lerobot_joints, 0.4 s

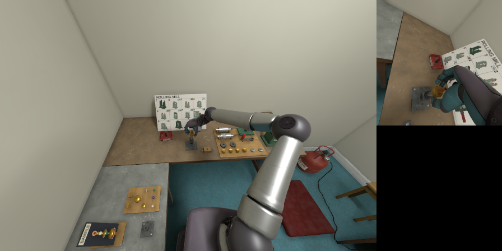R joints 25 60 59 87 -31 34 -39, 584 211 961, 0 -2 -100, 36 93 -2, 34, tips 15 22 125, 24 71 125, 6 71 125, -10 40 66, -21 39 60. Torso joints 723. Base. Camera 23 163 1611, 70 9 -71, 13 -99 0
{"j1.pos": 24.7, "j2.pos": 59.6, "j3.pos": 59.5, "j4.pos": 87.1, "j5.pos": -31.1, "j6.pos": 34.1, "j7.pos": -39.0, "grip.pos": 35, "thumb_x.pos": 15.2, "thumb_y.pos": 22.5, "thumb_z.pos": 124.5, "index_x.pos": 23.7, "index_y.pos": 71.4, "index_z.pos": 125.3, "middle_x.pos": 6.4, "middle_y.pos": 71.4, "middle_z.pos": 125.3, "ring_x.pos": -9.8, "ring_y.pos": 40.3, "ring_z.pos": 65.8, "little_x.pos": -21.1, "little_y.pos": 38.7, "little_z.pos": 59.5, "t1.pos": 723.5, "forward.pos": 0.0, "left.pos": 0.0, "turn_left.pos": 0.0}

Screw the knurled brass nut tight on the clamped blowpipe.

{"j1.pos": 15.2, "j2.pos": 77.2, "j3.pos": 72.1, "j4.pos": 56.7, "j5.pos": -32.1, "j6.pos": 82.4, "j7.pos": -92.5, "grip.pos": 35, "thumb_x.pos": 15.1, "thumb_y.pos": 22.1, "thumb_z.pos": 124.5, "index_x.pos": 23.7, "index_y.pos": 71.4, "index_z.pos": 125.3, "middle_x.pos": 6.4, "middle_y.pos": 71.4, "middle_z.pos": 125.2, "ring_x.pos": -9.9, "ring_y.pos": 40.3, "ring_z.pos": 65.5, "little_x.pos": -20.8, "little_y.pos": 38.7, "little_z.pos": 59.5, "t1.pos": 723.5, "forward.pos": -0.1, "left.pos": 0.0, "turn_left.pos": 0.0}
